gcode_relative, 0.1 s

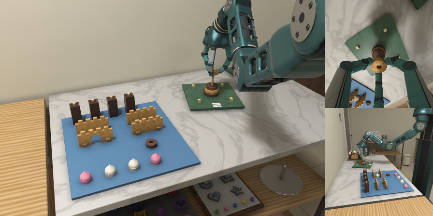R 564 -306 118, 0 0 -100, -100 2 0, 34, tips 0 -24 152, 21 12 152, -23 13 153. Base. Camera -66 398 514, 69 -51 -52, -60 -80 0

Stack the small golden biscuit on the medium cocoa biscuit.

G91 G1 X-0.1 Y-0.4 Z-1.2 A0.0 B0.0 C0.0 S19.0
